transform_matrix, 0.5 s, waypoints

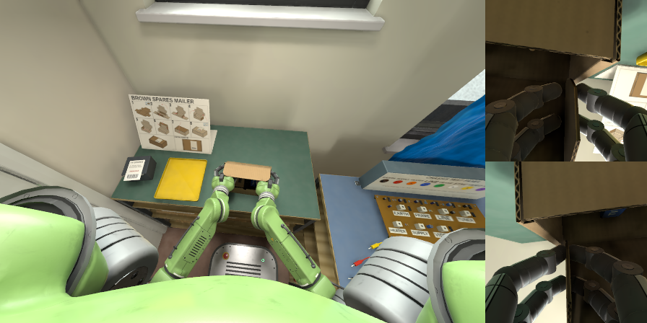R 463 -77 107, 89 -9 -46, 14 99 7, 0, tips 18 -5 146, 18 8 145, -18 7 146, -18 -5 147. L 473 118 107, 89 2 -45, -6 100 -7, 12, tips 18 15 147, 18 -12 147, -18 -12 146, -18 13 147. Base. Head 6 57. Camera 100 7 775, 54 5 -84, 10 -99 0
right matrix: -0.444 0.136 0.886 0.463 0.126 0.988 -0.088 -0.077 -0.887 0.072 -0.456 0.107; gripper: 0.000; thumb: 0.018 -0.005 0.146; index: 0.018 0.008 0.145; middle: -0.018 0.007 0.146; ring: -0.018 -0.005 0.147
left matrix: -0.450 -0.058 0.891 0.473 -0.092 0.996 0.018 0.118 -0.889 -0.073 -0.453 0.107; gripper: 0.012; thumb: 0.018 0.015 0.147; index: 0.018 -0.012 0.147; middle: -0.018 -0.012 0.146; ring: -0.018 0.013 0.147
base: 0.000 0.000 0.000
head: 0.100 0.998

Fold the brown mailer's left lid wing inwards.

right matrix: -0.444 0.137 0.885 0.463 0.128 0.988 -0.088 -0.077 -0.887 0.074 -0.457 0.107; thumb: 0.018 0.016 0.135; index: 0.018 -0.023 0.126; middle: -0.018 -0.024 0.126; ring: -0.018 0.029 0.123
left matrix: -0.452 -0.045 0.891 0.456 -0.074 0.997 0.013 0.119 -0.889 -0.060 -0.454 0.115; gripper: 0.029; thumb: 0.018 0.025 0.146; index: 0.018 -0.024 0.147; middle: -0.018 -0.024 0.146; ring: -0.018 0.024 0.146
head: 0.099 0.998
